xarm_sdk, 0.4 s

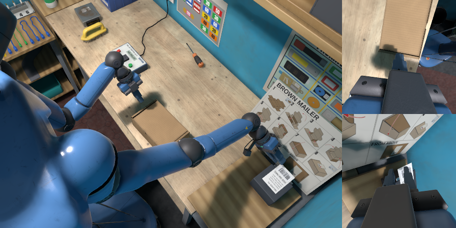R 656 -546 112, 6 -78 -62, -15 -62 77, 26. L 471 80 159, 7 -45 -89, -98 12 -14, 0. Base. Camera 56 -467 1188, 38 33 -87, 66 -75 0
right.set_servo_cartesian([656.3, -545.6, 112.2, 129.2, -8.8, -2.9])
right.set_gripper_position(233)
left.set_servo_cartesian([471.4, 80.0, 159.4, -171.1, -25.4, -100.7])
left.set_gripper_position(0)
base.move(0.0, 0.0, 0.0)

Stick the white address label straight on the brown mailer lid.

right.set_servo_cartesian([651.0, -569.4, 110.2, 129.2, -8.9, -2.9])
left.set_servo_cartesian([471.3, 80.0, 159.4, -171.1, -25.4, -100.7])
left.set_gripper_position(4)
base.move(0.0, 0.1, 0.1)
